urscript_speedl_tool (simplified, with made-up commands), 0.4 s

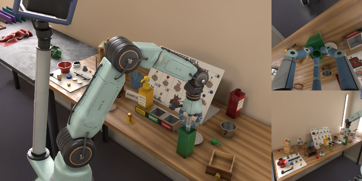R 253 876 1113, -1 100 0, 25 0 97, 22, tips 0 -19 146, 17 10 147, -16 9 146. Base. Camera 1036, 1 53 85, 100 -3 0

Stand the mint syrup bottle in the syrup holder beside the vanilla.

speedl(in_tool([0.006, 0.006, -0.091, 0.00, 0.00, -0.13]), a=5)
rq_move(242)
set_thumb([0.000, 0.006, -0.005])
set_index([-0.008, -0.006, -0.008])
set_middle([0.009, -0.004, -0.007])
set_base([0.000, 0.000, 0.000])
